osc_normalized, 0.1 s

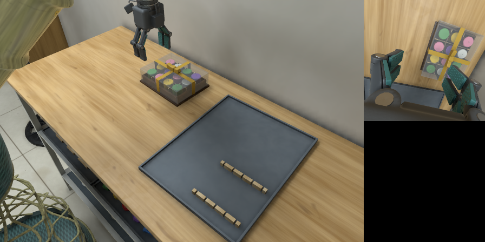R 706 -32 198, 0 1 -100, 99 14 0, 90. Base. Camera 307 -778 675, 40 60 -69, 81 -58 -3

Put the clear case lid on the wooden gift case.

[-0.058, -0.016, -0.001, 0.000, 0.000, 0.000, -0.60, 0.000, 0.000, 0.000]
